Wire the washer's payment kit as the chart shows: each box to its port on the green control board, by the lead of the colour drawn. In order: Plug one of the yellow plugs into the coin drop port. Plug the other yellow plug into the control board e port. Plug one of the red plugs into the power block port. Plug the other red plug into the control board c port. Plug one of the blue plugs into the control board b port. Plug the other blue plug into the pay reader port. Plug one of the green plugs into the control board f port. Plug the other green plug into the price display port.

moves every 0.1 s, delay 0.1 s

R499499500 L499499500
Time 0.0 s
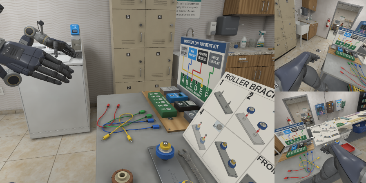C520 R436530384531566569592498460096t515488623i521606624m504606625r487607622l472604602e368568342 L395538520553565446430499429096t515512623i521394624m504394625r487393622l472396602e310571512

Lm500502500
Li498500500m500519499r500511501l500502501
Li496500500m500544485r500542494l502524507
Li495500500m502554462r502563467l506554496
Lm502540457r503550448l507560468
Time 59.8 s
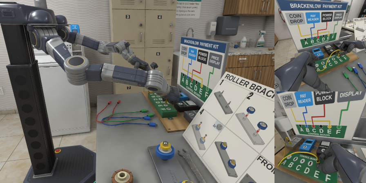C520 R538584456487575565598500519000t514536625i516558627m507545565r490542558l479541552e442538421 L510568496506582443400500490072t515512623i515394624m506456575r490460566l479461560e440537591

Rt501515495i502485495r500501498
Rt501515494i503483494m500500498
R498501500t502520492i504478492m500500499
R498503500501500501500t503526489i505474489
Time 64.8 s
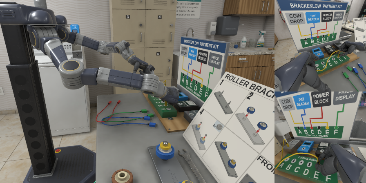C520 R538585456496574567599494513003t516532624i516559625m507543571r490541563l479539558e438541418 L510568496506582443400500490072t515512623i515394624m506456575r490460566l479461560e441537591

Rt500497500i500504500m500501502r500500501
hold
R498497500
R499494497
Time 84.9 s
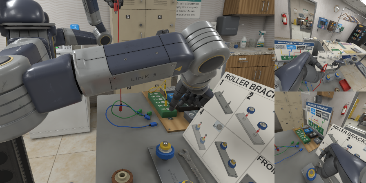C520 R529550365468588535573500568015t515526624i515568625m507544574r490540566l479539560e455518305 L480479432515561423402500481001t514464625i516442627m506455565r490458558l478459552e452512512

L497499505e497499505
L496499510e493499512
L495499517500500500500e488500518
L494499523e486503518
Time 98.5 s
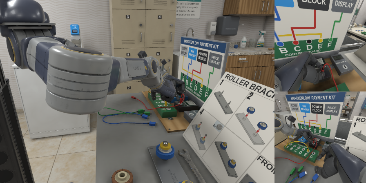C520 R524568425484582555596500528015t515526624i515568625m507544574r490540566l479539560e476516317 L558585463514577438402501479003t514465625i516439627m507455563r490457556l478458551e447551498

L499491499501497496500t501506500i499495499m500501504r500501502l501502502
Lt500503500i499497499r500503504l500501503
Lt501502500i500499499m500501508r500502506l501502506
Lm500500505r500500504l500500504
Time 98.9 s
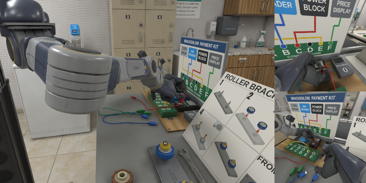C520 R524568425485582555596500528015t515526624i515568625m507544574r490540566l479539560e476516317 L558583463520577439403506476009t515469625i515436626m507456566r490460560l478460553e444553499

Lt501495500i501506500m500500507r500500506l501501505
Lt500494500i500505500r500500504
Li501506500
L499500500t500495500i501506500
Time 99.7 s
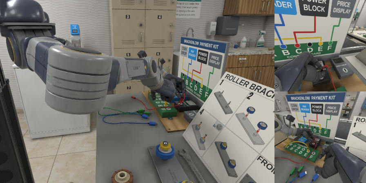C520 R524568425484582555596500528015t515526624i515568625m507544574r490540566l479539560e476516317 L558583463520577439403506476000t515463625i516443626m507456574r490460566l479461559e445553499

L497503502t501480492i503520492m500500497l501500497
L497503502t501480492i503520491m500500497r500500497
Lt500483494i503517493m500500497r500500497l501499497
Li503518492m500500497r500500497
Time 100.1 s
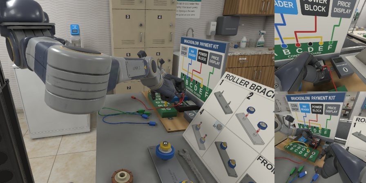C520 R524568425485582555596500528015t515526624i515568625m507544574r490540566l479539560e476516317 L558583464521576439403506476000t517461624i516445625m507456570r490460562l479461556e444553499

Lt501481493m500500497r500500497l500500498
Lt500484494i503516494m500500497r500500497l500500498
L498505501t500489496i502511496m500500497r500499498
L498507501t499495498i501506498m500500499l500499499
L498509501t499494498m500500501r499499501l500499501
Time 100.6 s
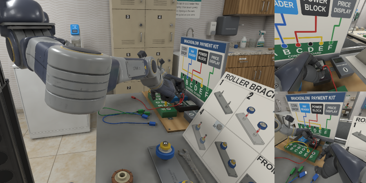C520 R524568425485582555596500528015t515526624i515568625m507544574r490540566l479539560e476516317 L558583464521576439403506476000t517461624i516444625m507456566r491460558l479460553e444553499

L497510500
Lm500500503r500500502l500501502
hold
hold
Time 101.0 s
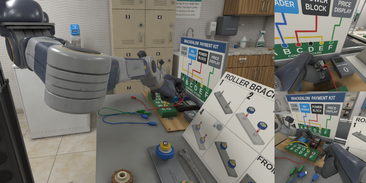C520 R524568425485582555596500528015t515526624i515568625m507544574r490540566l479539560e476516317 L558583464521576439403507475000t518462624i516444625m507456567r490459560l479459554e444554499

L497510499
L496510498
L496510498
hold
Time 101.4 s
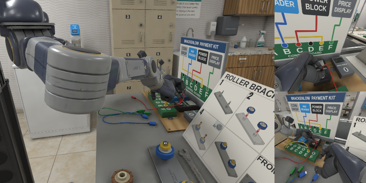C520 R524568425485582555596500528015t515526624i515568625m507544574r490540566l479539560e476516317 L558584464521576439403507475000t518462624i516444625m507456569r490459560l479460555e444554499

hold
L497510498
hold
hold
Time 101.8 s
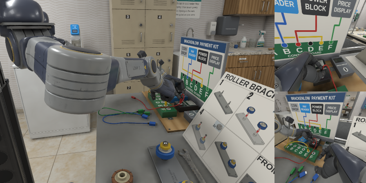C520 R524568425485582555596500528015t515526624i515568625m507544574r490540566l479539560e476516317 L558584463522576439403507475000t518462624i516444625m507456569r490459560l479460555e444554499

Lr500500501l500500501
L497507499
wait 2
L498505499t498498499i500503499m499500502r500500501l501500501
L498504499t498506500i499495500r500500502l500500502
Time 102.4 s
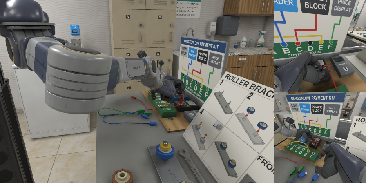C520 R524568425485582555596500528015t515526624i515568625m507544574r490540566l479539560e476516317 L557584463521576439403507475000t517462624i516444625m507456569r490459561l478460556e443554499

L499502500t498511500i499490500m500500502r500501503l500501504e502497502
L499500500t498512501i499489501m500500502r500501503l500501502
Li499491500m500500502l500500502
Lt499503500i499497500m500500502r500500502
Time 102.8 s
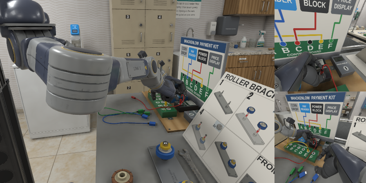C520 R524568425484582555596500528015t515526624i515568625m507544574r490540566l479539560e476516317 L558585463520577439403506476013t515473624i515434626m506456572r491460565l478461559e444554500

L498497501m500500502
L497496502i500501500
L496492506
L495487510
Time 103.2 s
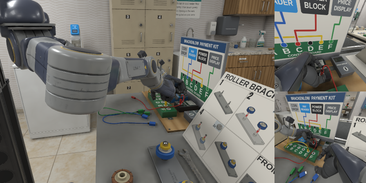C520 R524568425485582555596500528015t515526624i515568625m507544574r490540566l479539560e476516317 L557584464520577439403506476015t515474624i515432625m506456574r491460566l478461560e444553500

L495480513
L494474513
L494468512
L493463509
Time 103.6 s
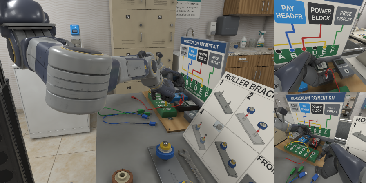C520 R524568425484582555596500528015t515526624i515568625m507544574r490540566l479539560e476516317 L556575469520577439403506475015t515474624i515432625m506456574r491460566l478461560e443552504

R497498502500499500500 L485465509501500500500
R495496505499497500500 L474471510502500501500e488497519
R492492509498495499500 L459481512503501502500e477506523
R491490512497493499500 L446490514504501503500e468514522
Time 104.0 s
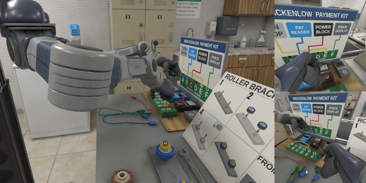C520 R523567426483583554595500530015t515526624i515568625m507544574r490540566l479539560e477515317 L548561473520578441403506475015t515474624i515432625m506456574r491460566l478461560e440550510

R490490512497492499500 L439497515505501504500
R490489512497492498500 L438498515505502504500
R490489512497492498500 L438498514505502504500
R490490512497491499500 L438498514505501504500e462514511
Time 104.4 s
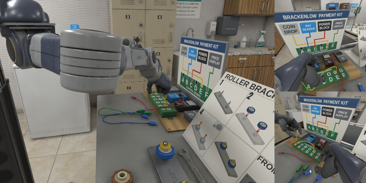C520 R519563431479585548591500542015t515526624i515568625m507544574r490540566l479539560e481510321 L522559481516583447403504477015t514474624i515432625m506456574r490460566l478461560e425557519

R491490511497492499500 L440498514505501504500e463512509
R491491511497493498500 L445498513504502503500e467510505
R492493508498494498500 L458499509503502503500
R494495505499496499500 L472500505502501503500
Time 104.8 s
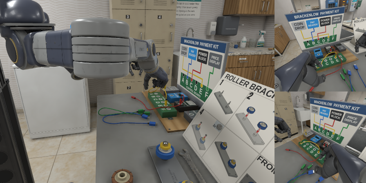C520 R515559436475588541585500552015t515526624i515568625m507544574r490540566l479539560e484506325 L498558488513587453403502477015t514474624i515432625m506456574r491460566l478461560e408563522

R498497502 L486500502
L496500500501501501500
R499500500
hold
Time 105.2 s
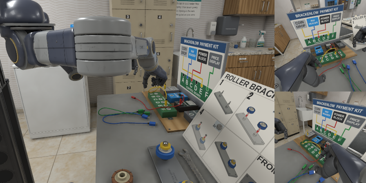C520 R515558436475588540584500554015t515526624i515568625m507544574r490540566l479539560e485505326 L493558489511588454402500478015t514474624i515432625m506456574r491460566l478461560e404565523

B499499500
B495492504
B489479510
B482466516
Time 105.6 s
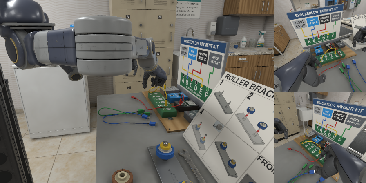C520 R514559436474588539584500555015t515526624i515568625m507544574r490540566l479539560e485506325 L492559488511588454403500477015t514474624i515432625m506456574r491460566l478461560e403564521

B478458518
L499498494 B477458518
B481466515
B489479510
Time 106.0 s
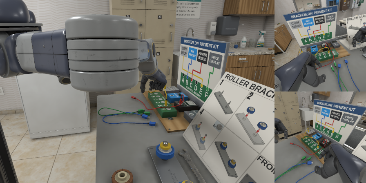C520 R511558420473588539581499559015t515526624i515568625m507544574r490540566l479539560e488506311 L486558471513589456404500472015t514474624i515432625m506456574r490460566l478461560e397564503

hold
hold
hold
hold
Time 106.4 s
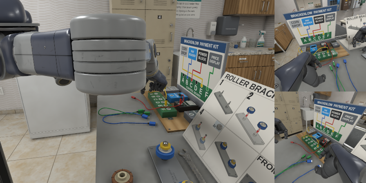C520 R511559421472588537580500560015t515526624i515568625m507544574r490540566l479539560e490505307 L486559471514588455404500471015t514474624i515432625m506456574r490460566l478461560e394565497

hold
hold
hold
hold
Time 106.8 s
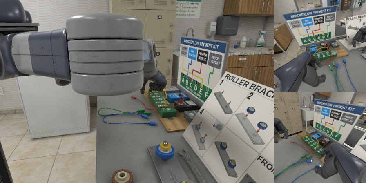C520 R511558419472588538580500560015t515526624i515568625m507544574r490540566l479539560e489505307 L485558470514589455404500471015t514474624i515432625m506456574r490460566l478461560e394565498

hold
hold
L500501502503499501500t501499500i500502500
L501503505506498502500t501495499i501506499m500500499r500500499l501500499
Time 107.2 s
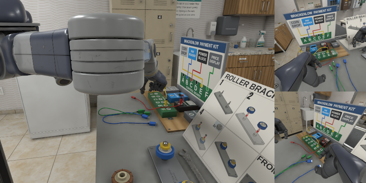C520 R511558420472588538580500560015t515526624i515568625m507544574r490540566l479539560e489506307 L485559470514589456404500471015t515474624i515432625m506456574r490460566l478461560e394565497

L503507509510496504500t500498500i500502500m500501500l501500500
L505510513514494505500t501494499i501506499m500500499r500500498l500500499
L506513517518493507500t500502501i499498501m500500501r499500500l500500501
L507515520521492509500l500500501
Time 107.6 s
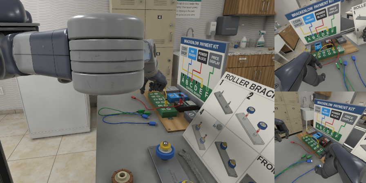C520 R511558420472588538580500560015t515526624i515568625m507544574r490540566l479539560e489506307 L487562476510596473407500464008t515469623i516438625m506456573r490460565l479461559e397562500

L509516521523491510500i499496500r500500501
L509516521523491511500e523479508
L509517521522491512500e525478506
L510517522521492512500l500500499
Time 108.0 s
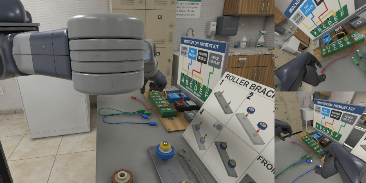C520 R511558420472588538580500560015t515526624i515568625m507544574r490540566l479539560e489505307 L491570486496600507412500452013t515473624i515434625m506456574r490460566l479461560e405554503

L510517522521492513500
L510518522520491514500
L509520520519492514500
L508521517518493513500
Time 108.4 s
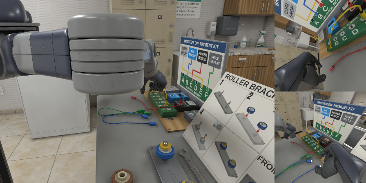C520 R511558420472588538580500560015t515526624i515568625m507544574r490540566l479539560e489505307 L495578497474590535419499441013t515473625i515434625m506456574r490460566l478461559e418546502

L506523513515495511500
L504525509513497510500
L501524505510499508500e515502486
L500521501507500506500e511502489
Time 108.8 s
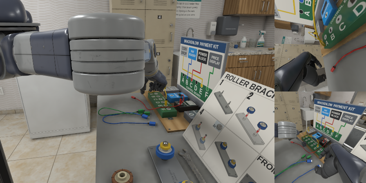C520 R511558420472588538580500560015t515526624i515568625m507544574r490540566l479539560e489505307 L498588503457575551424500435013t515473625i515434625m506456574r490460566l478461559e428545495

L499516499505500504500e508502491
L499510499503500502500
L499504500
hold
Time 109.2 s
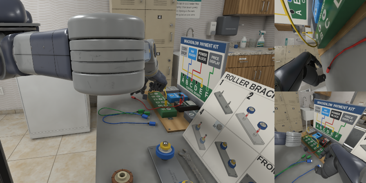C520 R511558419472588538580500560015t515526624i515568625m507544574r490540566l479539560e489505307 L498594503453569556424500435013t515473625i515434625m506456574r490460566l478461559e431546491

hold
L499500500
L499501500
L498505500502500500500
L497510500504501499500
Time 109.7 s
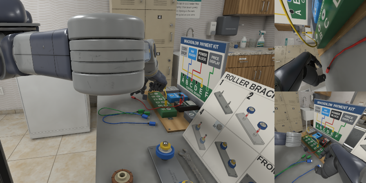C520 R511558420472588538580500560015t515526624i515568625m507544574r490540566l479539560e489506307 L498594503453569555424500435013t515473625i515434625m506456574r490460566l478461559e431546491

L497513501504502499500
L498513501503501500500
L498512500
L499509500
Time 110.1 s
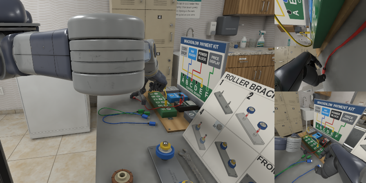C520 R511558420472588538580500560015t515526624i515568625m507544574r490540566l479539560e489506307 L497599504454566560423504437013t515473625i515434625m506456574r490460566l478461559e431548490

hold
L498504501
Lt504500500
Lt505500500i500500501
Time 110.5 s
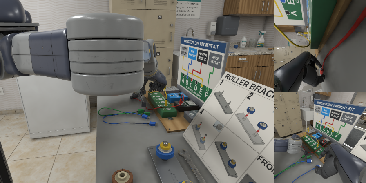C520 R511558419472588538580500560015t515526624i515568625m507544574r490540566l479539560e489506307 L497601504454565560423504437013t512473624i515434625m506456574r490460566l478461559e431549489

Lt504495500i500503500
Li500504500
Lt503495500i501505500
Lt503494500
Li501506500
L497504501499500500500t503495500i501507500
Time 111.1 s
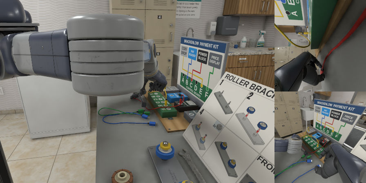C520 R511558419472588538580500560015t515526624i515568625m507544574r490540566l479539560e489506307 L498600504455565561423505437009t512470624i515435626m506456574r490460566l478461559e431549489

Lt502494500i501508500
Li501510499
Lt502494500i502511499
Lt502494500i502511498
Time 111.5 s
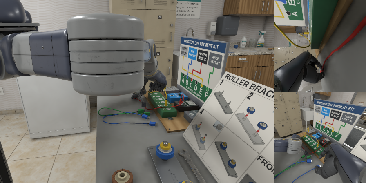C520 R511558419472588538580500560015t515526624i515568625m507544574r490540566l479539560e489506307 L498600504455565561422506437002t513464625i515438627m506456574r490460566l478461559e431549489

Lt502495498i502512496m500500499
Lt503490496i503517494m500500497r500500498l500500498
Lt504485494i504522492r500500497l501500497
L496505500t503486495m500500497r500500497
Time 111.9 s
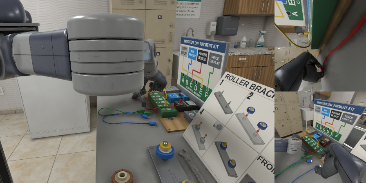C520 R511558419472588538580500560015t515526624i515568625m507544574r490540566l479539560e489506307 L498600504455565561422506437000t513463624i515440627m506456573r490460565l478461559e431549489

Lm500500497r500500497l501499497
Lm500500497r500500497
Lm500500497r500500497l500500498
Lm500500497r500500497l500500498
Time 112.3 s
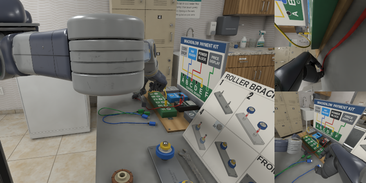C520 R511558419472588538580500560015t515526624i515568625m507544574r490540566l479539560e489506307 L498600504455565561422506437000t514462624i515440627m506456569r490460561l479460555e431549489

L496504500
L495502500m500500497r500499498l500499498
L494498500498499500500
L494493500497499499500t501487495m500500497r500499498l500499498
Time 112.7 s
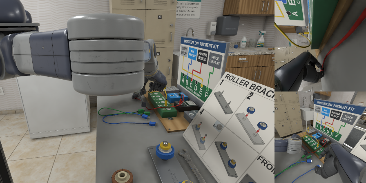C520 R511558419472588538580500560015t515526624i515568625m507544574r490540566l479539560e489506307 L498600504455565561422506437000t514462624i516440627m507456566r491460558l479460553e431549489

L495486501495500496500
L497480502492500493500t501490497i502514495m500499498r499499499l500499499
L498477502488500489500t501493498i501510497r499498500
L498476502485501487500t501491498m500500501l500500501e479496519
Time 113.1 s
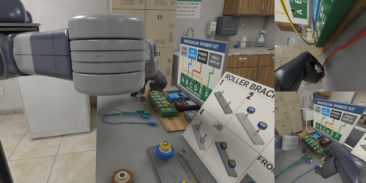C520 R511558420472588538580500560015t515526624i515568625m507544574r490540566l479539560e489506307 L496595504459572556423505436000t514464624i517443627m507456563r490459557l478459551e427548494

L499477501483503486500e475498519
L499478500482504485500t502490497r500500501e473502516
L500479499482506486500i501510497
L500481499482508487500m500500501
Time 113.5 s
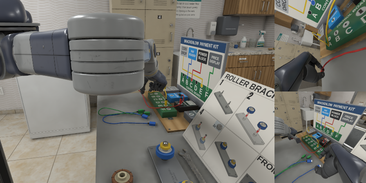C520 R511558420472588538580500560015t515526624i515568625m507544574r490540566l479539560e489506307 L497586503478591536422505438000t514464625i516442627m507456564r490458557l478459552e416548502

L500482498482510488500t501491497
L501483497482511489500t501490497
L502484497481511490500t501491497e479505504
L502484498481511490500e482504503
